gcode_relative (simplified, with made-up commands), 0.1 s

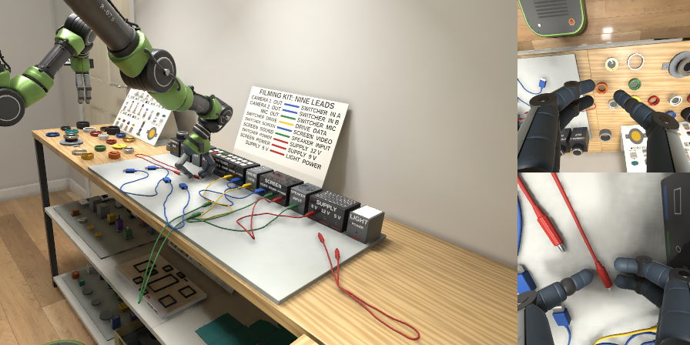R 582 -10 12, 0 0 -100, 97 -24 -1, 24, tips 0 -21 129, 12 20 131, -12 20 130. L 372 371 230, 0 0 -100, 18 98 0, 24, tips 0 21 146, 12 -19 147, -12 -20 147. Base. Camera -102 -966 447, 68 66 -33, 71 -70 7

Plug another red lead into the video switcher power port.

T1 G91 G1 X0.0 Y0.0 Z0.0 A0.0 B0.0 C0.0 S24.4
T2 G91 G1 X0.0 Y0.0 Z0.0 A0.0 B0.0 C0.0 S24.4
